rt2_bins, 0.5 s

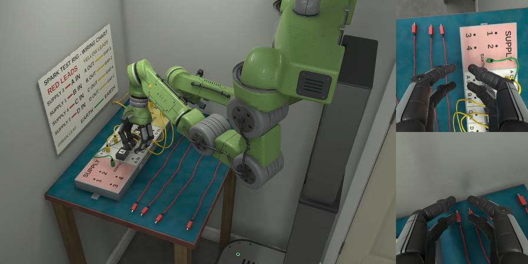R 411 -286 99, -7 -65 -76, -97 22 -10, 19, tips 18 -18 147, 18 17 147, -18 18 147, -18 -17 147. L 496 95 139, 1 30 -95, 99 -10 -2, 19, tips 18 18 147, 18 -17 146, -18 -18 147, -18 18 147. Base. Camera -69 1014 1092, 27 -72 -64, -93 -36 2

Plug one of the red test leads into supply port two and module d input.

0 98 127 115 114 140 149 217 128 128 128 128 128 128 128 128 128 128 128 128 92 199 109 180 123 137 216 128 128 128 128 128 128 128 128 128 128 128 128 128 128 128
